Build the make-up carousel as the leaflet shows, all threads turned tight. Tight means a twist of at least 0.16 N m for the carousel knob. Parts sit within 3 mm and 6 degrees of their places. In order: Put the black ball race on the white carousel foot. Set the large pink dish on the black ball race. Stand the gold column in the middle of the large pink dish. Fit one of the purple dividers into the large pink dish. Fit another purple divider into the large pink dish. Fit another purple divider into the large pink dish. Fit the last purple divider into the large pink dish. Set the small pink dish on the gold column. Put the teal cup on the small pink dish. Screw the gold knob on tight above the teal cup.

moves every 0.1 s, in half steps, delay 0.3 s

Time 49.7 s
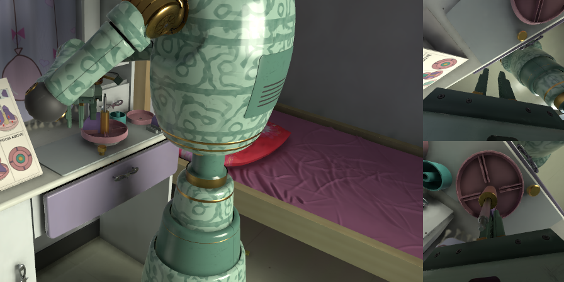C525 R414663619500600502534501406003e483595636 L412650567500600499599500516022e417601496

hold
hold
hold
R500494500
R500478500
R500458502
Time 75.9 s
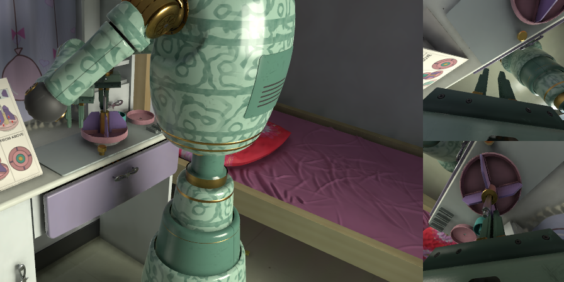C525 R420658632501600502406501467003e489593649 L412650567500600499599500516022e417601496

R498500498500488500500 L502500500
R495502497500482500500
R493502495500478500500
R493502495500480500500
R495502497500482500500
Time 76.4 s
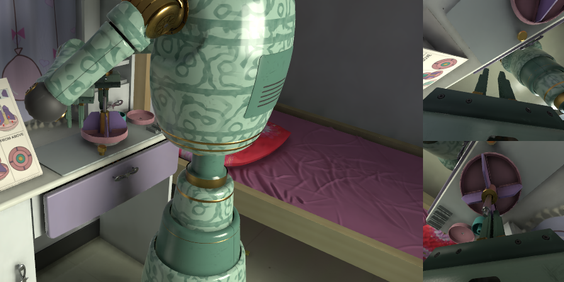C525 R419659631501600502409502459003e489593648 L412650567500600499599500516022e417601496

R496506499500488500500
R498508500500494500500
R500512500
R502516500
R502518500
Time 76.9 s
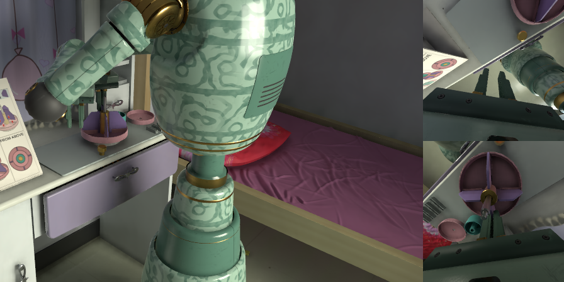C525 R418660631501600502415502447003e487593647 L412650567500600499599500516022e417601496

hold
hold
R502510500
R502502500
R502496500
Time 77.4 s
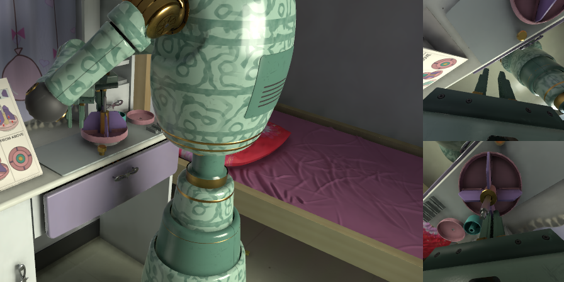C525 R418660631501600502416502446003e487593646 L413650567500600499599500516022e417601496

R502490500
R502488500
hold
hold
hold
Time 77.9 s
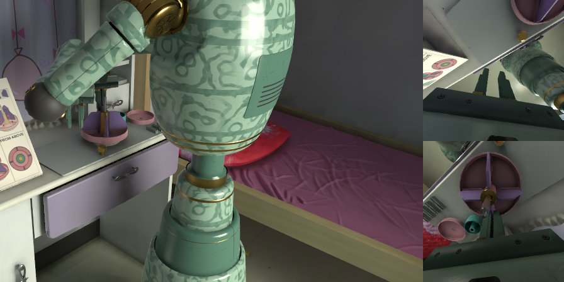C525 R418658631501600502415502447003e487593647 L412650567500600499599500516022e417601496

R504500501500508500500
R506500501500516500500
R509502503500522500500
R509502505500524500500
R509504505500520500500
R505508503500512500500
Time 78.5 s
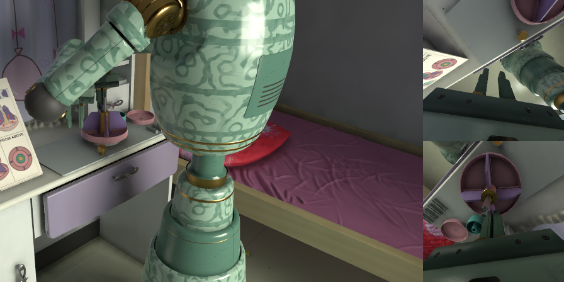C525 R418658631501600502411502454003e488593648 L412650567500600499599500516022e417601496

R502512502500506500500
R502514500
R502514500
hold
hold
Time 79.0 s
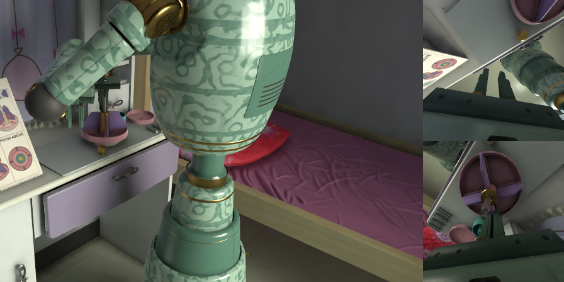C525 R420660632501600502406502465003e489594648 L412650567500600499599500516022e417601496

R502506500
R502500500
R502492500
R502486500
hold
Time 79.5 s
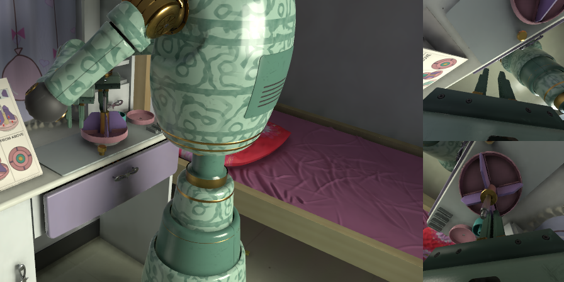C525 R420660632501600502406502465003e489594648 L412650567500600499599500516022e417601496

hold
R500498498
hold
hold
hold
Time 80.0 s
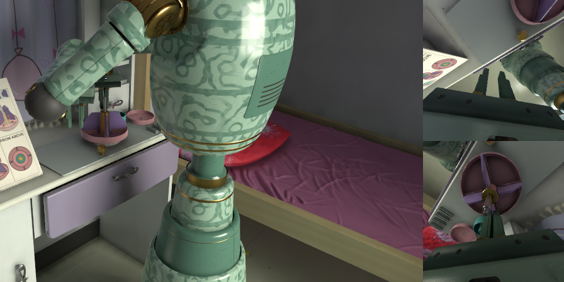C525 R420658632501600502406502465003e489594649 L412650567500600499599500516022e417601496

R498500498500494500500
R495502497500486500500
R493502495500478500500
R493504495500474500500
R495506497500478500500
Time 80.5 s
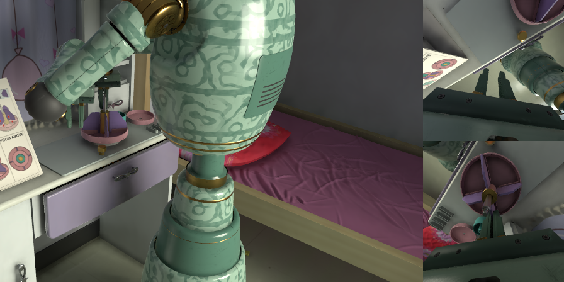C525 R419658631501600502407502463003e489593648 L412650567500600499599500516022e417601496

R498508498500486500500
R500512498
R500516500
R502516500
hold
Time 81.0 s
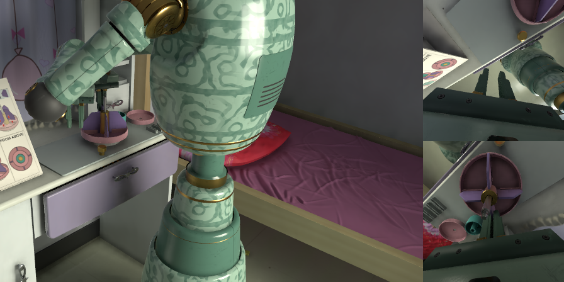C525 R418660631501600502415502447003e487593646 L412650567500600499599500516022e417601496

hold
R502508500
R502500500
R502494500
R502488500
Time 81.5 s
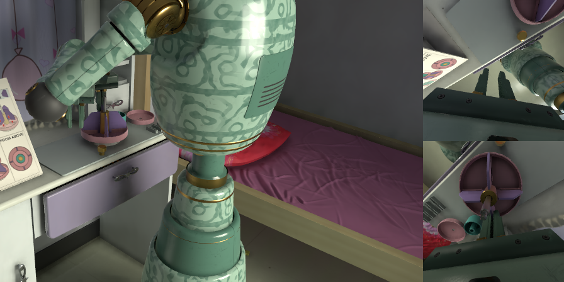C525 R418660630502600502416502446003e487593646 L412650567500600499599500516022e417601496

R502488500
hold
hold
hold
R502500502500508500500
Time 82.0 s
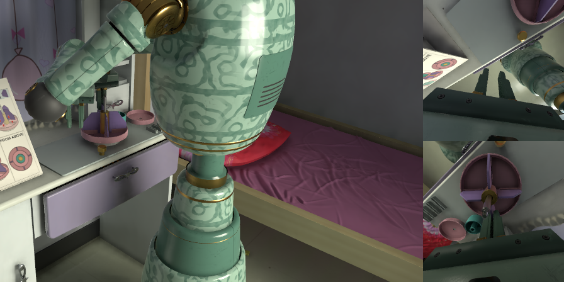C525 R418658630501600502415502447003e488593647 L412650567500600499599500516022e417601496

R504500501500516500500
R507500503500522502500
R507500503500524502500
R505504503500520500500
R503506504500512500500
